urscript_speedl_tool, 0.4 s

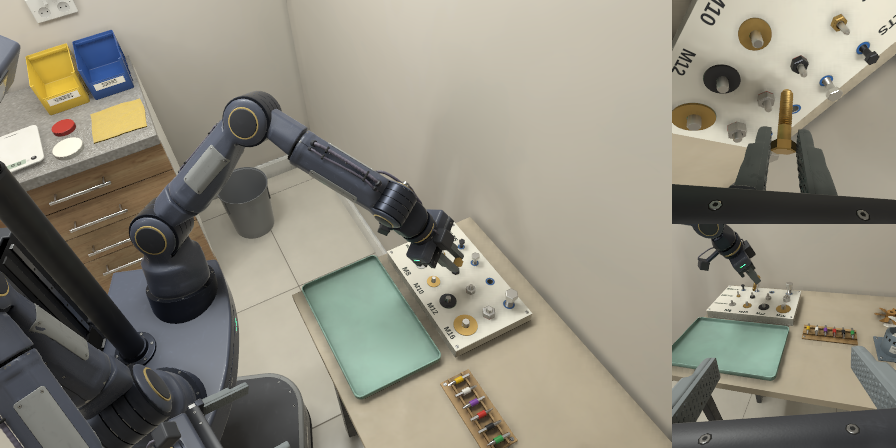R -199 760 292, 76 34 56, 61 -6 -79, 110. L 154 902 668, 56 83 -1, 45 -29 85, 21. Base. Camera 1023, -8 75 66, 99 11 0

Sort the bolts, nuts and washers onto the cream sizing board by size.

speedl(in_tool([0.000, 0.000, 0.000, 0.00, 0.00, 0.00]), a=5) # right
rq_move(0) # right
speedl(in_tool([-0.072, 0.061, 0.113, -0.01, -0.33, -0.93]), a=5) # left
rq_move(255) # left
set_base([0.000, 0.000, 0.000])
